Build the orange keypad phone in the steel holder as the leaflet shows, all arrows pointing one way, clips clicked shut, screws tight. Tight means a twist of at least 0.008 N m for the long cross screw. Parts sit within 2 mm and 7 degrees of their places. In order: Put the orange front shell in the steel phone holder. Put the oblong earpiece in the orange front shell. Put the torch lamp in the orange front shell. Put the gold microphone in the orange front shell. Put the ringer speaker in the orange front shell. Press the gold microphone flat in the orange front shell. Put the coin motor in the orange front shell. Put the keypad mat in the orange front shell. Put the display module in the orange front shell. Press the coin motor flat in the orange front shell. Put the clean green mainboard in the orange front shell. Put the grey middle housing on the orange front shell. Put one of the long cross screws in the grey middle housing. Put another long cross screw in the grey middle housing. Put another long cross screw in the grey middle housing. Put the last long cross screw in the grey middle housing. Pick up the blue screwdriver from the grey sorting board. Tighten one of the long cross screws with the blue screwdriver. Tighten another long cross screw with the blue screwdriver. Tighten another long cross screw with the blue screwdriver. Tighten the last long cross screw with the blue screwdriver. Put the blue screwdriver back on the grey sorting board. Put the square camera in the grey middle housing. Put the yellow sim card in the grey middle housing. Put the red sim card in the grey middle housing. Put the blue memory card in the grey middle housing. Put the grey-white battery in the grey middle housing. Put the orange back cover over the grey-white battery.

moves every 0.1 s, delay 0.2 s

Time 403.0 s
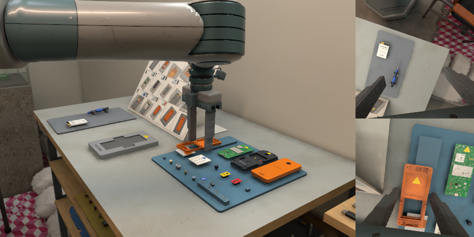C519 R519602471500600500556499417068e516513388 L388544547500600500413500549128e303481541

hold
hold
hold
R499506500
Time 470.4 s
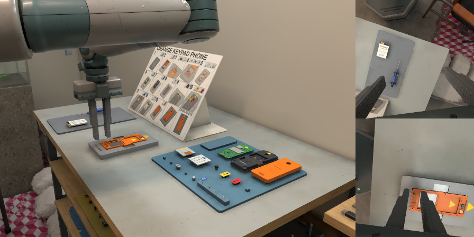C519 R444596472500600500583500555025e508507421 L387543547500600500413500549128e303480541

hold
hold
R503489497500502500500
R509479493500505500500
R522473485501516500500
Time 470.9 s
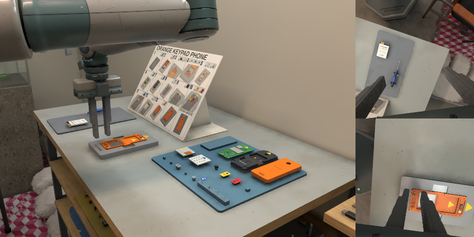C519 R444595472500600500583500555025e508506421 L387544547500600500413500549128e303480541

R535477477500527500500
R546485470500536500500
R552492466500541500500e514499435
R555496465500544500500
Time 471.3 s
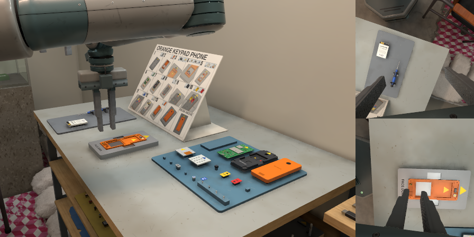C519 R451588468500600500591500541025e511503411 L387544548500600500413500549128e303480541

R555498464500545500500
R555499464499545500500
R555499465499545499500
R555500465499545499500
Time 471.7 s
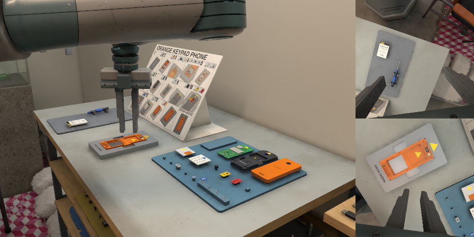C519 R470586457499600501600501490025e516503386 L388543547500600500413500549128e303480541

R555503465500544499500
R550509467500540499500
R543515472500534499500
R528521481499523499500
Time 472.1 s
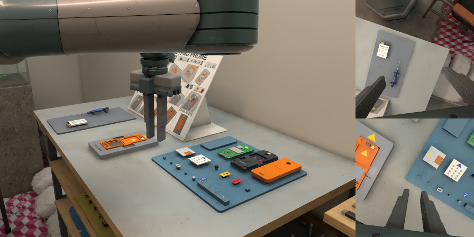C519 R492587443499600500576501435025e515508360 L388544547500600500413500549128e303480541

R515522490500512499500e499503494 Le502502500
R504517497
R501507499500501499500
hold
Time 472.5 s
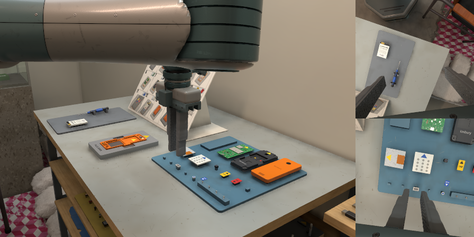C519 R502594437500600500556500417025e514510354 L388544547500600500413500549128e303480541

R499499499500500500500
hold
R499500500
R498506500
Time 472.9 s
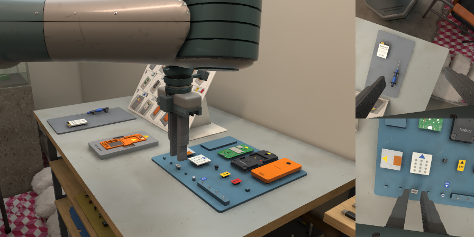C519 R502595437500600500556500417025e514510354 L388543547500600500413500549128e303480541

R498512500
R498516500500501500500
R499514500
R499509499
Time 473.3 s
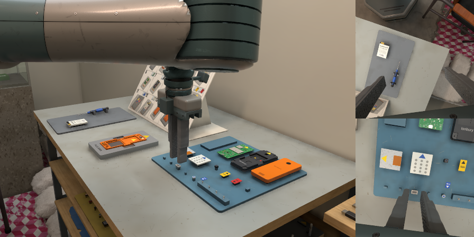C519 R502598437500600500555500417025e514511355 L388543547500600500413500549128e303480541

hold
hold
hold
R499499500500500500497
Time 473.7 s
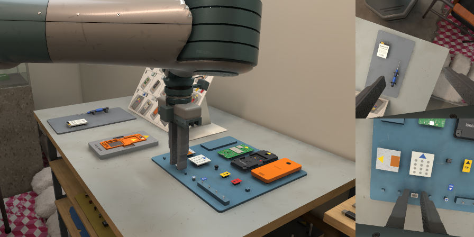C519 R502601437500600500555500416025e514511356 L388544547500600500413500549128e303480541

R499499500500500500496
R499499500500500500497
hold
R498498499500500500497
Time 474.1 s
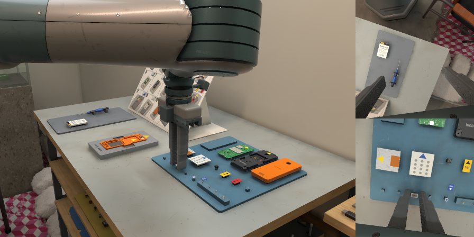C519 R502602437500600500555500416019e514511356 L388544547500600500413500549128e303480541

hold
R499499500500500500497
R499499500
hold
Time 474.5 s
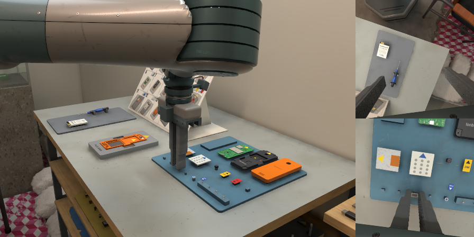C519 R502601437500600500555500416015e514511355 L388543547500600500413500549128e303480541

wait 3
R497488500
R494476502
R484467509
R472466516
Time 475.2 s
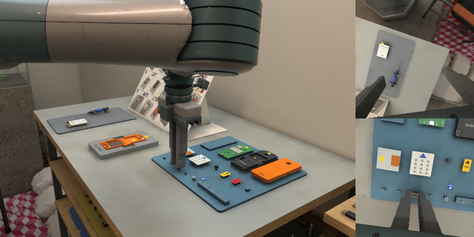C519 R502598437499600500555500416015e514511355 L388544547500600500413500549128e303480541

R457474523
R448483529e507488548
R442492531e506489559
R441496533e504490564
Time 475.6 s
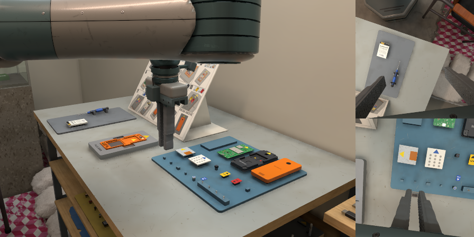C519 R489589444500600500555500416015e516508365 L388543547500600500413500549128e303480541

R440498532e500493568
R440500532
R440501532
R442503532
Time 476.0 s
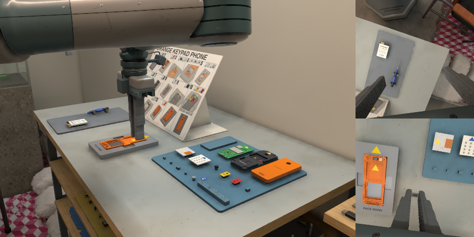C519 R471588454500600500555500416015e516505381 L388544547500600500413500549128e303480541

R448509528
R458516523e485507556
R473521513
R487522506501499500500
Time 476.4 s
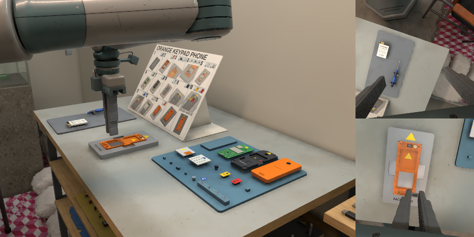C519 R450591466500600499555499416015e512506411 L387544548500600500413500549128e303480541

R495516501
hold
hold
hold
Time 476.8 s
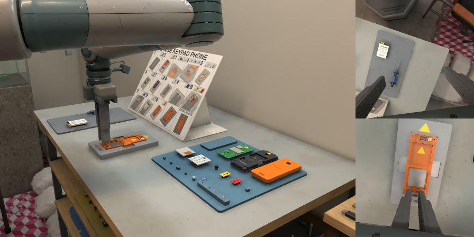C519 R447597468500600500555500417015e510509416 L388544547500600500413500549128e303480541

R500502499
R500504498
R500505498
R500504499
R500503499
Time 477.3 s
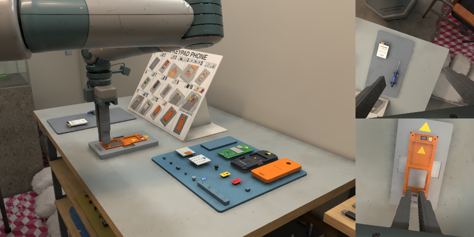C519 R447599468500600500555500417015e510510415 L387544547500600500413500549128e303480541

R499503499
hold
hold
hold
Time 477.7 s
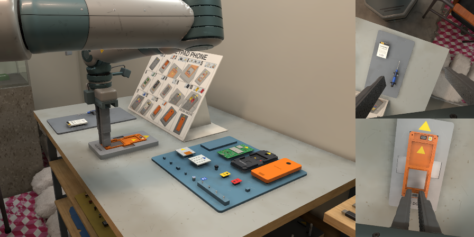C519 R447600468500600500555500417014e510510415 L387544547500600500413500549128e303480541

hold
R499500500
hold
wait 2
R500500499500500500506
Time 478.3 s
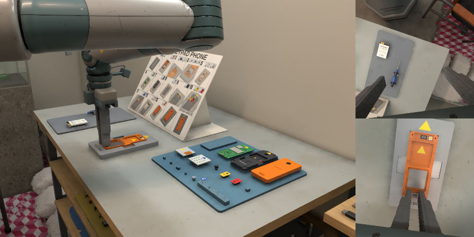C519 R447600468500600500555500417014e510510416 L387544547500600500413500549128e303480541

hold
hold
R499496500
R499490500
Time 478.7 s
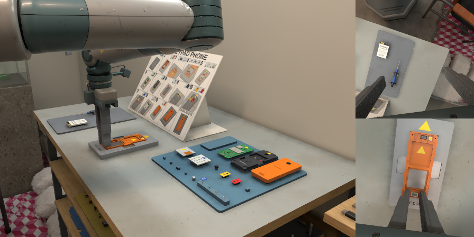C519 R447600468500600500556500417020e510510415 L387544547500600500413500549128e303480541

R501484501
R505481503
R506485503
R505491502
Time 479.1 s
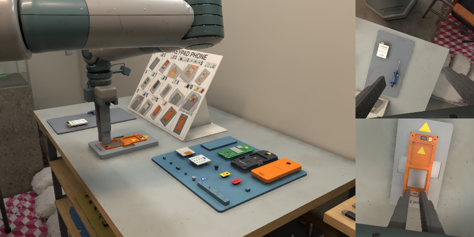C519 R448597468500600500556500417020e511508415 L387544547500600500413500549128e303480541

hold
R500499500
hold
hold
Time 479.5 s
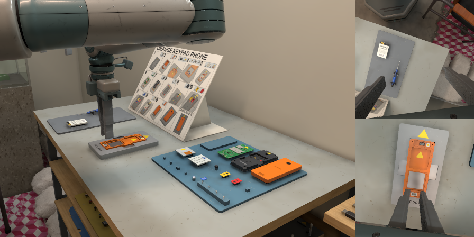C519 R449594469500600500556500417020e511507414 L387544547500600500413500549128e303480541

R499499499
R499500498
R496505496
R494510494
R494513494
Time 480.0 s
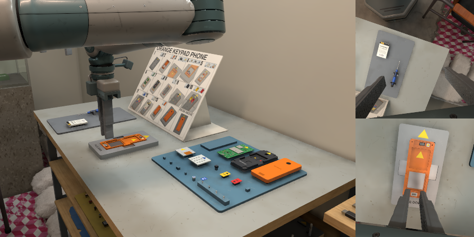C519 R449594469500600500555500417020e511507414 L387544547500600500413500549128e303480541

R496512495
R497508497
R498505498
R499503499
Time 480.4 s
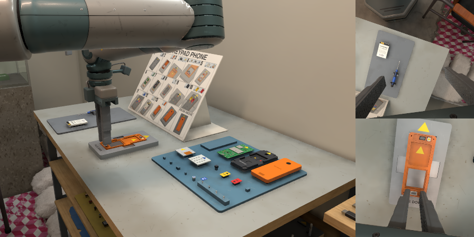C519 R447599467500600500555500417020e511510415 L387544547500600500413500549128e303480541

R500503500
hold
R499501499
hold
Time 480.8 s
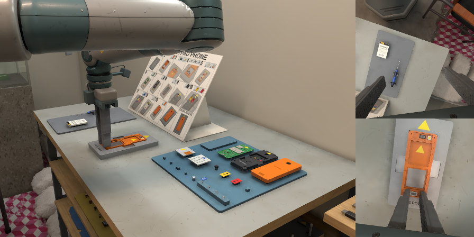C519 R447600467500600500556500417020e511511415 L387544547500600500413500549128e303480541

hold
R500500499
R500500498
hold
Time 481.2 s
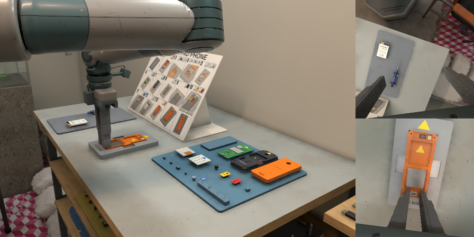C519 R447600467500600500555500417020e511511415 L387544547500600500413500549128e303480541

R500500498
R500500499
R499500501
R498500502
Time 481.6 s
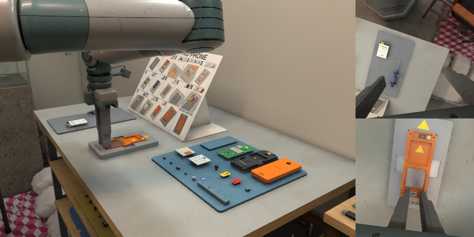C519 R448600467500600500556500417021e511511414 L387544547500600500413500549128e303480541

R497500502
R498500501
R499500499
R500500499
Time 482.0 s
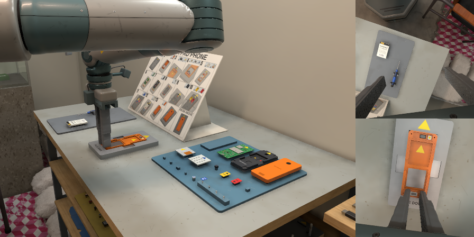C519 R447600467500600500555500417020e511511415 L388543547500600500413500549128e303480541

hold
hold
hold
R499496499
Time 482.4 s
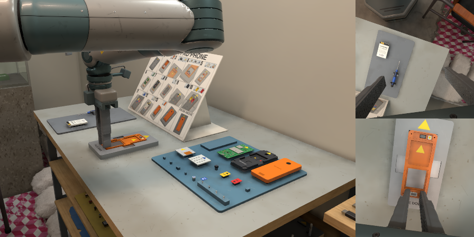C519 R447600467500600500556500417020e511511415 L387544547500600500413500549128e303480541

R499492500e499493502 Le502502500
R500488502
R501486504
R503486506
R503488506
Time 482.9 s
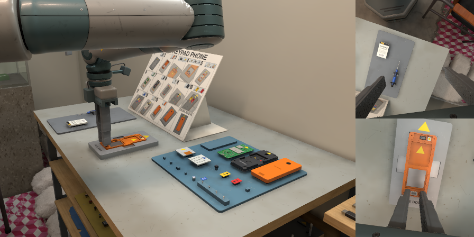C519 R448597468500600500556500417020e511509415 L387544547500600500413500549128e303480541

R502492504
hold
hold
hold
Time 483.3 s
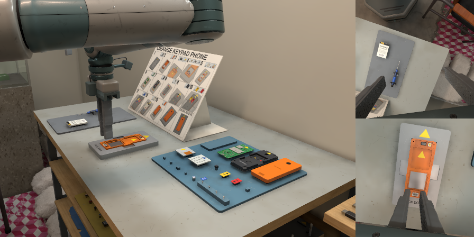C519 R449594470500600500555500417020e511507415 L387544547500600500413500549128e303480541

R503489497500501500500
R508479493500504500500
R520475484500510500500
R532478474500518500500
R543486466500525500500e512495440
